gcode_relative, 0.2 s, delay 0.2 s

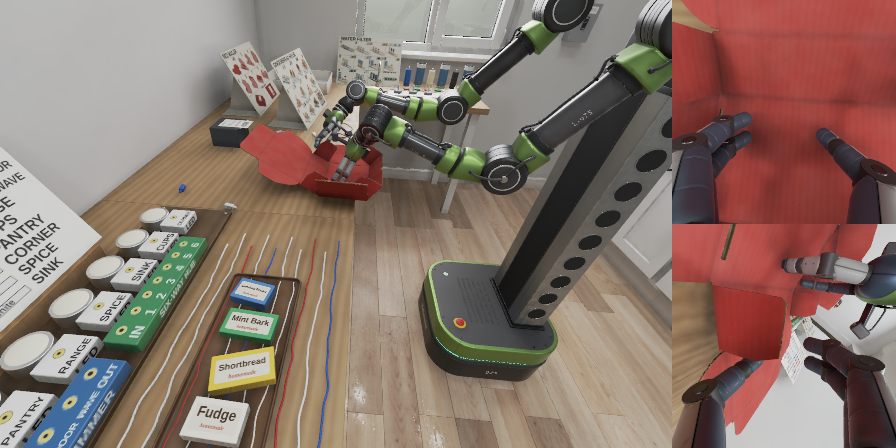R 749 -101 93, 27 92 -30, -61 40 68, 43, tips 0 -31 146, 12 29 147, -12 29 147. L 685 23 23, 46 6 -88, -4 -100 -9, 70, tips 0 44 145, 12 -43 147, -12 -43 147. Base. Camera 636 887 506, 4 -79 -62, -100 -8 4

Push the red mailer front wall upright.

T1 G91 G1 X-20.0 Y-1.3 Z0.3 A-0.7 B-5.8 C3.8 S44.5
T2 G91 G1 X0.0 Y0.0 Z0.0 A0.0 B0.0 C0.0 S81.2
